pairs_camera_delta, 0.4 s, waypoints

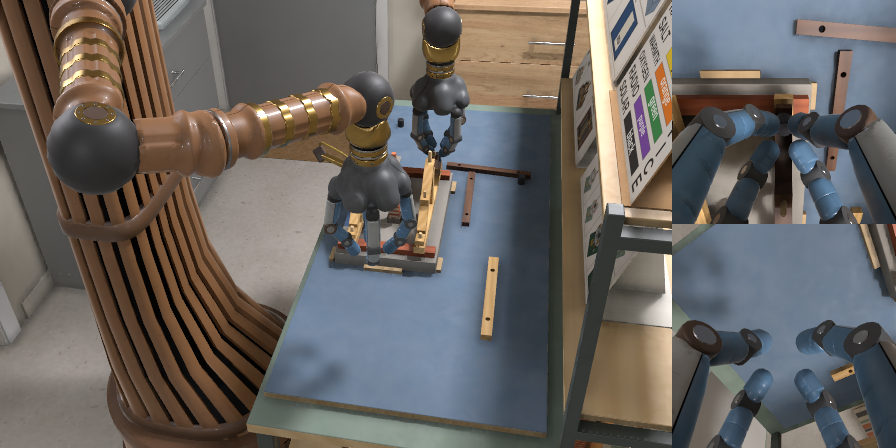R 61 37 1312, 5 79 61, 100 -7 0, 37, tips 0 -28 179, 28 0 179, 0 29 179, -29 0 179. L 229 -177 1723, 5 79 61, 85 -36 39, 19, tips 0 19 178, 19 0 179, 0 -20 179, -20 0 179. Base. Camera 1052, -5 -79 -61

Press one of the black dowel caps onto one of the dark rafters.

R: position x=+0 y=+0 z=+0 grip=-1 thumb thumb_x=+0 thumb_y=+0 thumb_z=+0 index index_x=+0 index_y=+1 index_z=+0 middle middle_x=+0 middle_y=+0 middle_z=+0 ring ring_x=+0 ring_y=+0 ring_z=+0 | L: position x=+0 y=+0 z=+0 grip=-14 thumb thumb_x=+0 thumb_y=-8 thumb_z=+1 index index_x=-8 index_y=+0 index_z=+0 middle middle_x=+0 middle_y=+8 middle_z=+0 ring ring_x=+8 ring_y=+0 ring_z=+0
